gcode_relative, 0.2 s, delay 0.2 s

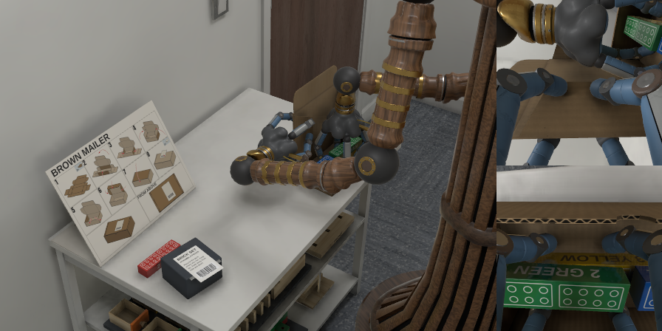R 416 185 21, 0 0 -100, 35 94 0, 78, tips 0 -48 179, 48 0 179, 0 49 179, -48 0 179. L 438 321 162, 43 -90 -4, -69 -30 -65, 41, tips 0 31 177, 34 1 177, 0 -29 176, -26 0 177. Base. Camera -1182 1297 1445, 72 -35 -60, -45 -89 -1

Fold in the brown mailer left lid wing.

T1 G91 G1 X0.0 Y0.0 Z0.0 A0.0 B0.0 C0.0 S82.7
T1 M100 (index) 0.0 -1.1 0.0
T2 G91 G1 X0.4 Y0.1 Z-0.4 A-0.2 B0.1 C0.1 S30.0
T2 M100 (thumb) 0.0 -1.6 -0.6
T2 M100 (index) -2.9 0.2 -0.9
T2 M100 (middle) 0.0 1.1 -0.1
T2 M100 (ring) 2.1 -0.2 -0.6
